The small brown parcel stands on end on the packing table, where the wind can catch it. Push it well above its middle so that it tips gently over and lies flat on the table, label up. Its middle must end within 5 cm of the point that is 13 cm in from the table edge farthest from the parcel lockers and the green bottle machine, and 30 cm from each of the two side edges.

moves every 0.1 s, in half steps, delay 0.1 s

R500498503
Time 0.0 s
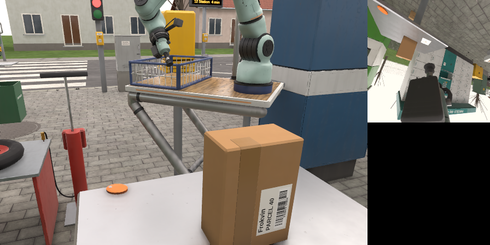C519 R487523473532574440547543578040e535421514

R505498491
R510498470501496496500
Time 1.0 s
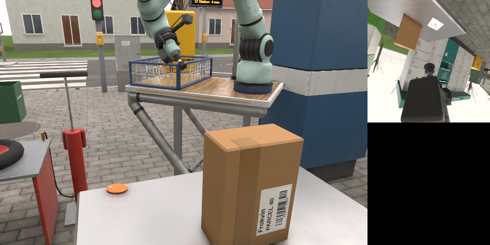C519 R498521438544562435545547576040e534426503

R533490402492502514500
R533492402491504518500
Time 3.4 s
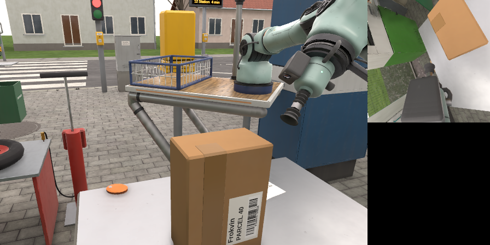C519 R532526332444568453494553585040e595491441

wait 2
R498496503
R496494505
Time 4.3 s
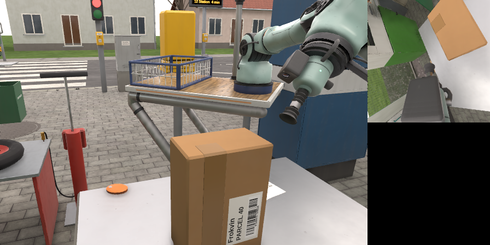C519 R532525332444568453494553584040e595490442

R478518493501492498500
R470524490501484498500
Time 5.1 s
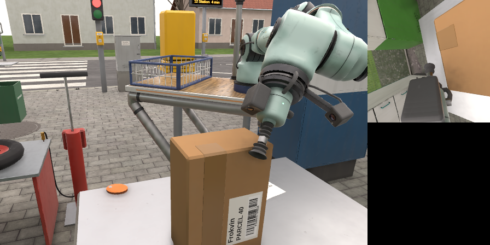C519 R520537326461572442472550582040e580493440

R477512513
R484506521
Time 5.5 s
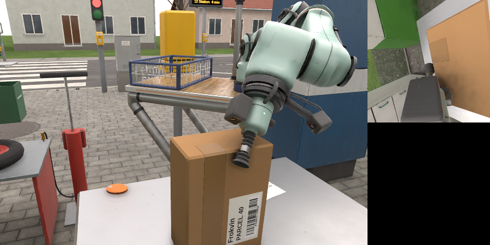C519 R516540328462572441471551581040e577493440

R490486533
R490484533
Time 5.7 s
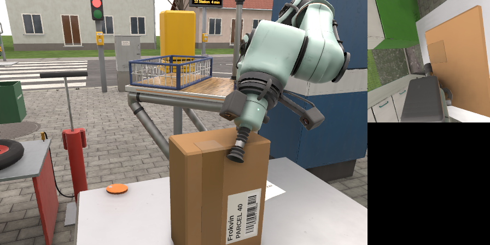C519 R514539331462572441471551581040e578489440

R490484533
R488486531
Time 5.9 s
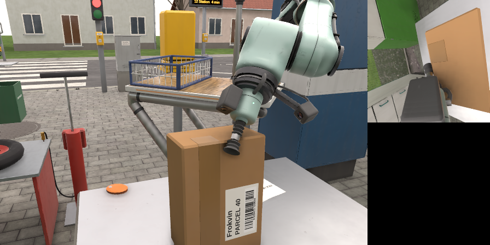C519 R514538334462571441471551581040e579484441

R488486531
R489488534
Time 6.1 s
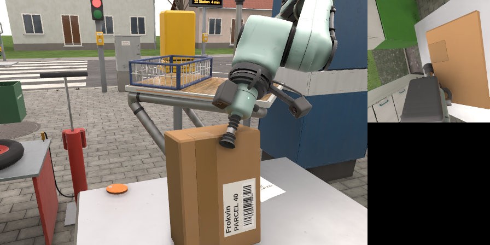C519 R512537338462572441471551581040e580480443

R489490534
R490490533
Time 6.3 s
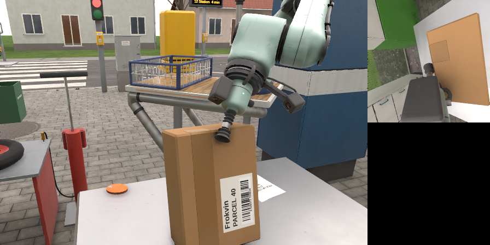C519 R511536341462572441471551581040e581477444

R490492533
R490494533
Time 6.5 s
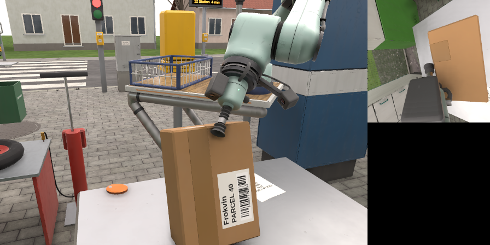C519 R510535345462572441471551581040e581473445

R487492533
R487494533
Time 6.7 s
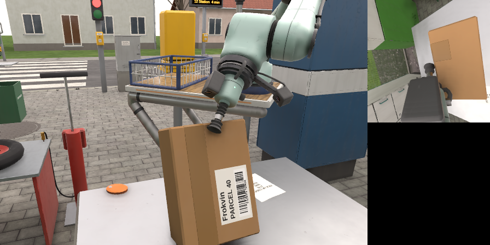C519 R509535348462572441471551581040e581470447

R489496534
R490498533
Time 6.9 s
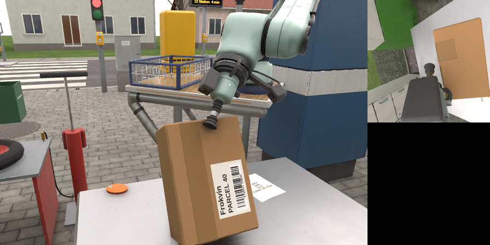C519 R507535351462572441471551581040e581467448

R491498528
R495498516
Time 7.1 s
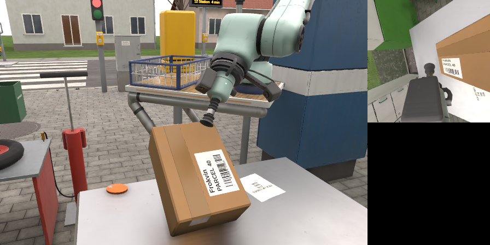C519 R507535354462572441471551581040e580464450

hold
hold
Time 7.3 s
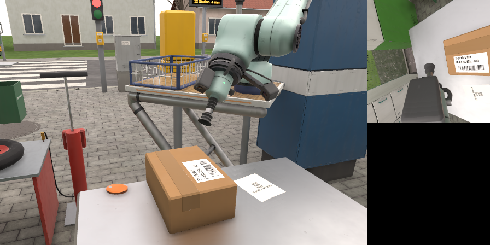C519 R506535356462572441471551581040e580462450

hold
hold
R483504509499498494500
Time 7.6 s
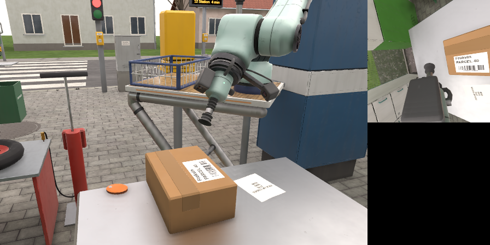C519 R506535355462572442471551581040e580463450

R467510517499494489500
R450514525498492480500
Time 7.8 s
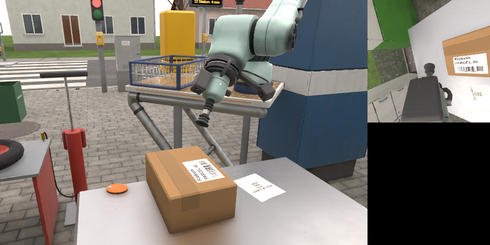C519 R505535356463572441471551581040e577462451

R442520529497490475500
R434522533495488471500
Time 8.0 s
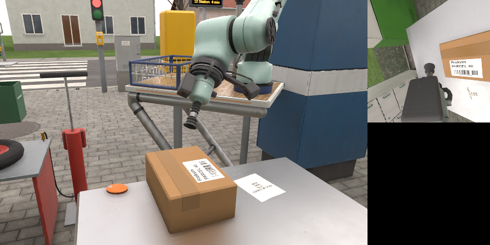C519 R500537358470574440472554580040e567459453

R431522533493488467500
R431520533494488465500
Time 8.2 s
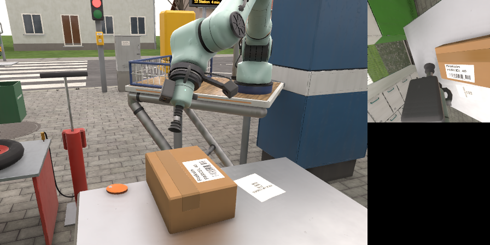C519 R491541362484576437476559577040e553458456

R436524531494486465500
R438528531493486464500
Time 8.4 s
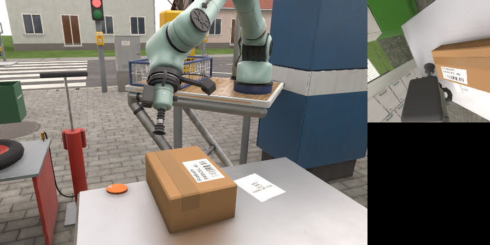C519 R484543365496576435481563575040e539460461

R441536530493486464500
R452550526494486465500
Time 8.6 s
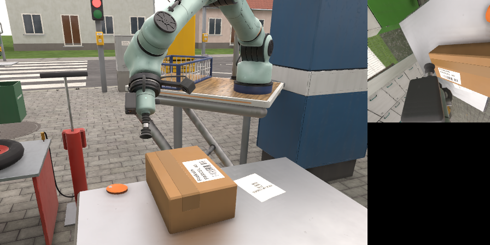C519 R477547368510574433486568572040e527465464

R464562520494486465500
R481568515494488468500
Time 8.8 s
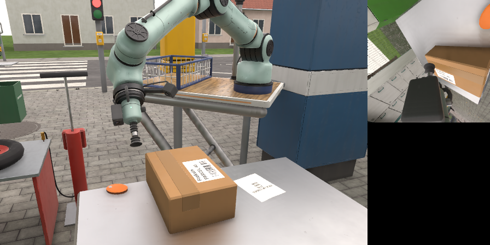C519 R472553370523570433491570570040e517474467

R497566510495490474500
R506556505495492481500
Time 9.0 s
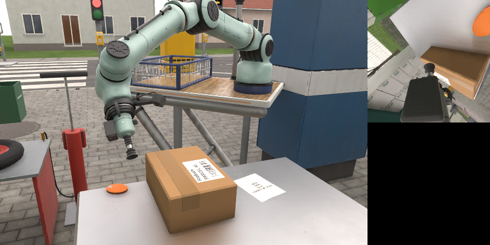C519 R471561372533566432496572569040e511485467

R510546503497496488500
R516530505499498494500
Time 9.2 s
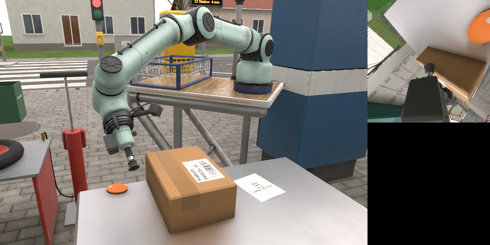C519 R471567372539562432499574568040e508493467

R524518506
R525506507
